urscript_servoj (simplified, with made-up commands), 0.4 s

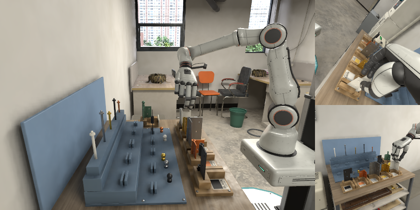R joints 33 9 98 1 113 -163, 487 -110 86, 9 9 -99, 6 99 9, 18, tips 21 47 176, 33 86 178, 9 86 177, -14 59 85, -31 56 78. Torso joints 350. Base. Camera 675 801 359, -3 -96 -29, -100 4 0
servoj([0.5680, 0.1488, 1.7173, 0.0193, 1.9782, -2.8434])
rq_move(222)
set_thumb([0.021, 0.047, 0.176])
set_index([0.033, 0.086, 0.178])
set_middle([0.009, 0.086, 0.177])
set_ring([-0.014, 0.059, 0.085])
set_little([-0.031, 0.056, 0.078])
set_torso([0.350])
set_base([0.000, 0.000, 0.0000])

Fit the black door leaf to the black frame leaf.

servoj([0.5532, 0.0911, 1.7344, 0.1929, 1.7819, -2.4884])
rq_move(221)
set_thumb([0.021, 0.046, 0.176])
set_index([0.033, 0.087, 0.178])
set_middle([0.009, 0.087, 0.178])
set_ring([-0.014, 0.058, 0.092])
set_little([-0.030, 0.056, 0.082])
set_base([0.000, 0.000, 0.0001])
